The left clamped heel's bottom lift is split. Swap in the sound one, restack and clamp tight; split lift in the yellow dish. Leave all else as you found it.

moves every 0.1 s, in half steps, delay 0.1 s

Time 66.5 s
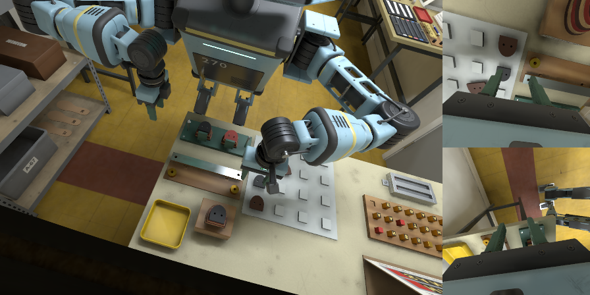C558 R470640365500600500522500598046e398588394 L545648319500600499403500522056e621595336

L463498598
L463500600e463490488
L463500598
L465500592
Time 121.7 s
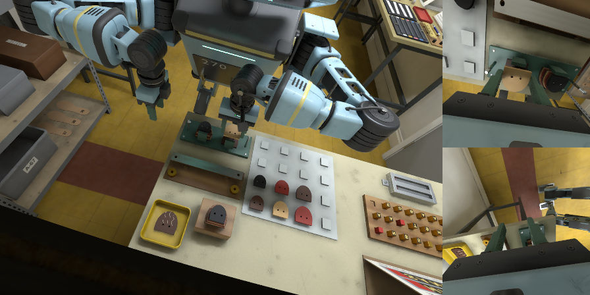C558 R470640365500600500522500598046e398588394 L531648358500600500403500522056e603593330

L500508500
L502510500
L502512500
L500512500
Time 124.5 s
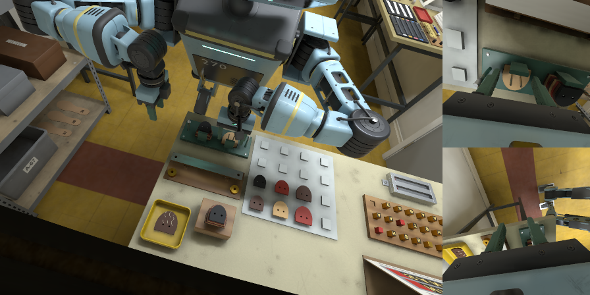C558 R470640365500600500522500598046e398588394 L531657358500600500403500523067e603600330

L502424498e502448506
L511442487
L523468473
L541490452
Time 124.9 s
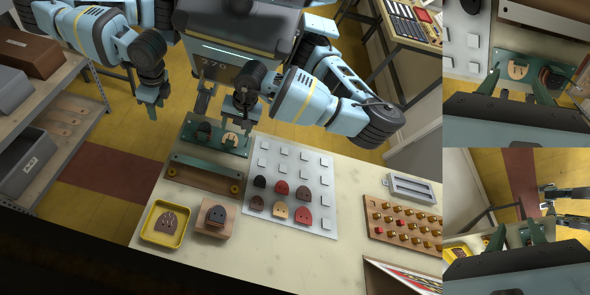C558 R470640365500600500522500598046e398588394 L532644356500600499403500523067e605591331

L556498435
L566500426
L570500424
L572500422
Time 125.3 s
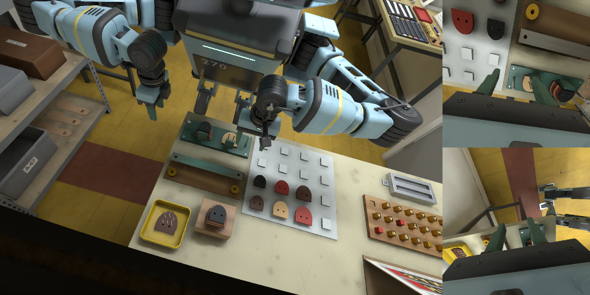C558 R470640365500600500522500598046e398588394 L545643341500600500403500523067e620593335

L570500420502500500500
L568500422
L570500422e542500528
L570500422
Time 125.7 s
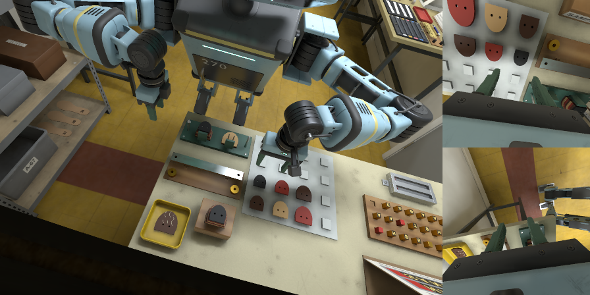C558 R470640365500600500522500598046e398588394 L560643324499600501403499523067e634596342

L568500422
L570504422500500498500
L568510422
L564522426
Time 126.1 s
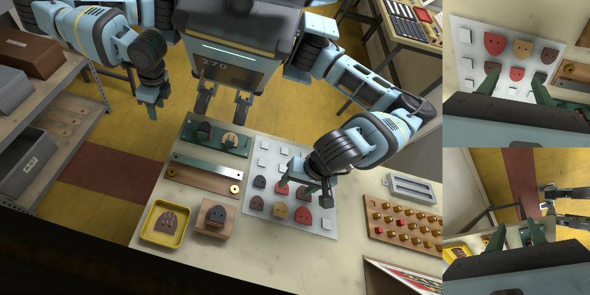C558 R470640365500600500522500598046e398588394 L576643306500600501403500523067e640596347

L558534433
L543546450
L524548471e502510502
L511536487
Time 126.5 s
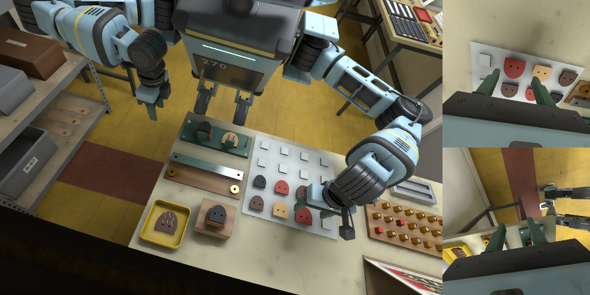C558 R470640365500600500522500598046e398588394 L587652294500600501403500523067e642600348

L502520496
hold
hold
hold
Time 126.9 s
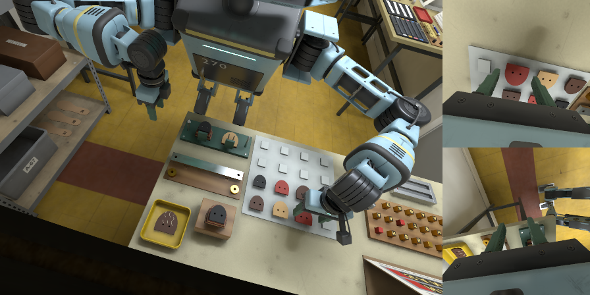C558 R470640365500600500522500598046e398588394 L588656293500600500403500523067e641601348

hold
L500502502
L500514502500498500500
L500524502
L500526502
L500522500
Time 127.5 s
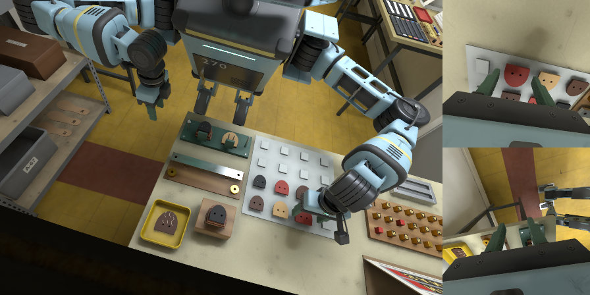C558 R470640365500600500522500598046e398588394 L588658293500600500402500522067e642602348

L500514500
hold
hold
hold
